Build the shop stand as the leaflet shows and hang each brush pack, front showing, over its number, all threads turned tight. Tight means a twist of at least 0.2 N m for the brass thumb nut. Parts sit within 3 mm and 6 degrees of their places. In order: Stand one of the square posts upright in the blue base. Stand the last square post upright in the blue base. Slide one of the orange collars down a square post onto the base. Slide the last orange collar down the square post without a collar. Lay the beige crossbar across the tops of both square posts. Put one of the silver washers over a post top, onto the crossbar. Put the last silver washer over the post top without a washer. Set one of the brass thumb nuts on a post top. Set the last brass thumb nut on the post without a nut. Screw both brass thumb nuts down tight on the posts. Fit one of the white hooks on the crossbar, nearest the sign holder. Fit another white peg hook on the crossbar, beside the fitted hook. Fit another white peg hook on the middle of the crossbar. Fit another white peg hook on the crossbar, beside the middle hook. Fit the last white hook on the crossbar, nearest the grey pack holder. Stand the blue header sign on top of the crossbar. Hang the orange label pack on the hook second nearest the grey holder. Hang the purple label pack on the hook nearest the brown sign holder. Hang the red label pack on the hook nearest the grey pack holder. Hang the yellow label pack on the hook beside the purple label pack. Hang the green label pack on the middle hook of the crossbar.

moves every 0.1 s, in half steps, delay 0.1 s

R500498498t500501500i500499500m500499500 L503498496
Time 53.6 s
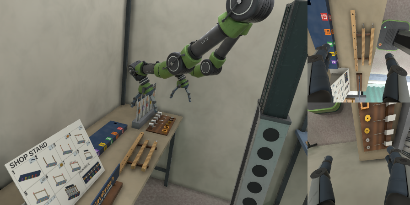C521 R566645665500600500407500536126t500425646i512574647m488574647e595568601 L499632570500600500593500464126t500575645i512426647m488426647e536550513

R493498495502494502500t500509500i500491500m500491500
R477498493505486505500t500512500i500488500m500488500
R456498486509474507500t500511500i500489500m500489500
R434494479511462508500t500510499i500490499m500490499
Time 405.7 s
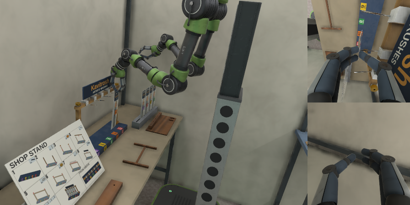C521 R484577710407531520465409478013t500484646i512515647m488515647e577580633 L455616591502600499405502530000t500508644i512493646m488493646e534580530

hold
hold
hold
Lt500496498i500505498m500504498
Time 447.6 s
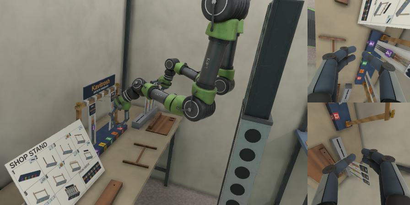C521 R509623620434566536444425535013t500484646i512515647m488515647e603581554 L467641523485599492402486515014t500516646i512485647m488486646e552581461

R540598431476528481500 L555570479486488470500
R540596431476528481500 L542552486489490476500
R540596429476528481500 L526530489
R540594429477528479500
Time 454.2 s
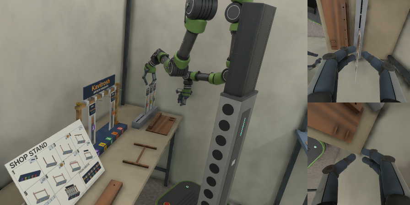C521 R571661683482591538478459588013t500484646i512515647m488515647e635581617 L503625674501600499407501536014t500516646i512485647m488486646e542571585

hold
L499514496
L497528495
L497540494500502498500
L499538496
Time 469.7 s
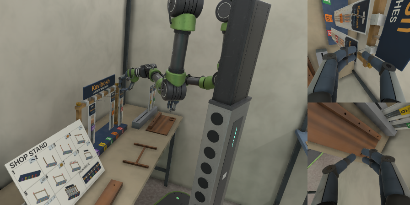C521 R548661650482591538478459588013t500484646i512515647m488515647e612581584 L460617608444580519424440525014t500516645i512486647m488486647e531582510

L479502505
hold
L494500501
hold
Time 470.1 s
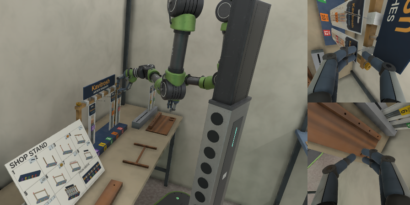C521 R548661650482591538478459588013t500484646i512515647m488515647e612581584 L457617609443580520424439525014t500516645i512486647m488486647e530582512

hold
hold
hold
hold
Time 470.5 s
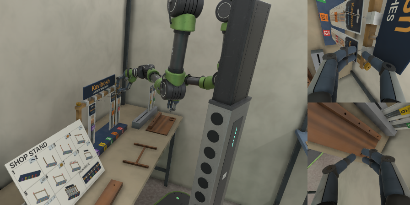C521 R548661650482591538478459588013t500484646i512515647m488515647e612581584 L456617609443580520424439525014t500516645i512486647m488486647e530582512

hold
hold
hold
hold
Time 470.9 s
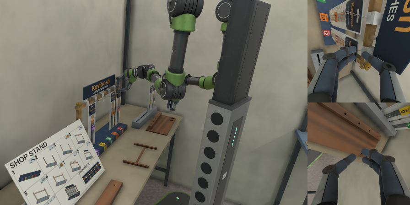C521 R548661650482591538478459588013t500484646i512515647m488515647e612581584 L456617609443580520424439525014t500516645i512486647m488486647e530582512

hold
R496500487499508496500t500498500i500501500m500501500 L511484493
R487502474497516490500 L521470491
R478504457494526483500t500499500 L530460488
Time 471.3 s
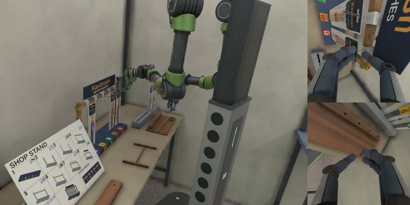C521 R547661650483591538479459589014t500484646i512515647m488515647e612581585 L457617609443580520424439524014t500516645i512486647m488486647e530582512

R473504446493532479500 L530462488
R470504439491536477500 L519474491
R470504439493536475500
R475504446493532479500 L502496498
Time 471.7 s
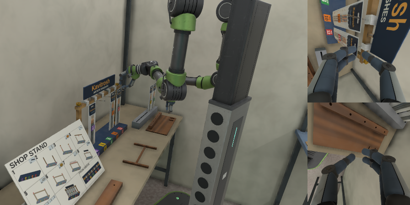C521 R544662641500593537490464593016t500483646i512516647m488516647e609581589 L461611607443580520424439524014t500516645i512486647m488486647e531582509

R481502459494526483500
R489500474
R496500487499508496500
hold
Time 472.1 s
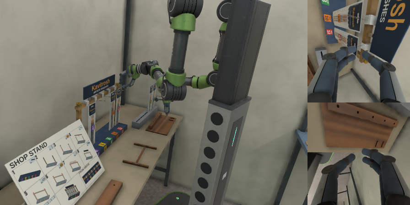C521 R540663634516593532502467594016t500483646i512516647m488516647e604582593 L461610607443580520424440525014t500516645i512486647m488486647e531582509

R502498498500500500500
L502498498
hold
B501497500
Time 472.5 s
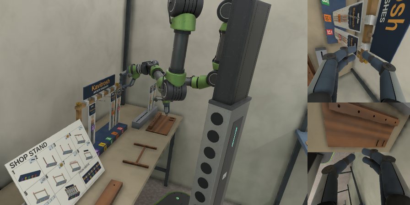C521 R540663633517593532502467594016t500483646i512516647m488516647e604582593 L461610607443580520424439525014t500516645i512486647m488486647e531582509

B502489500
B504476500
B507464500
B509453501
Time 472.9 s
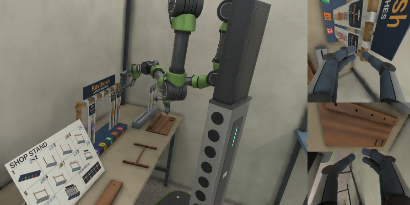C521 R542663636517593532502467594016t500483646i512516647m488516647e606582597 L463610610443580520424440524014t500516645i512486647m488486647e533582513

B510446501
B511441501
B512439500
R499498496 B511441500
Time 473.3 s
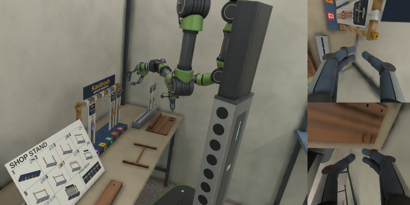C521 R554663656517593532502468595016t500483646i512516647m488516647e618582616 L475610630443580520424439525014t500516645i512486647m488486647e544582532

B510446501
B509453501
B507461500
B505472500
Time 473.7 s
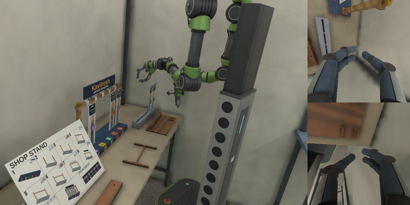C521 R566663677517593532502468595016t500483646i512516647m488516647e630582636 L487610650443580519424439524014t500516645i512486647m488486647e557582552

B503485500
hold
hold
hold
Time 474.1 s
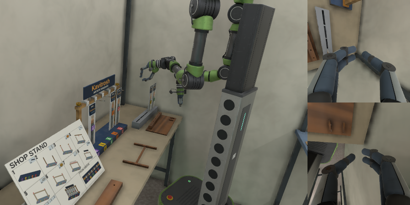C521 R570663684517593532502468595016t500483646i512516647m488516647e634582643 L492610658443580519424439524014t500516645i512486647m488486647e561582559

hold
hold
hold
hold
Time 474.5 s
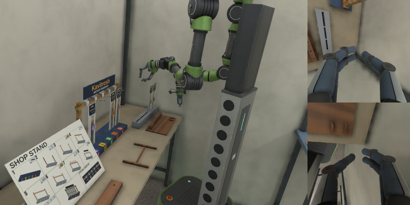C521 R569663683517593532502467594016t500483646i512516647m488516647e633582643 L490610656443580520424440524014t500516645i512486647m488486647e561582559

hold
hold
hold
L508504513497500494500t500501500i500498500m500498500
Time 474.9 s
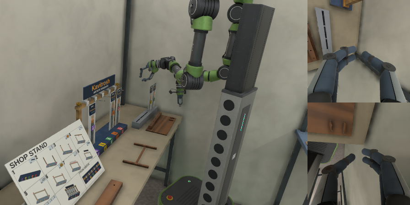C521 R569663683517593532502467595016t500483646i512516647m488516647e634582643 L491610657443580519424439524014t500516645i512486647m488486647e561582559

L517510535494500485500
L530516561490502472500
L539522580487502462500
L549524598482504453500
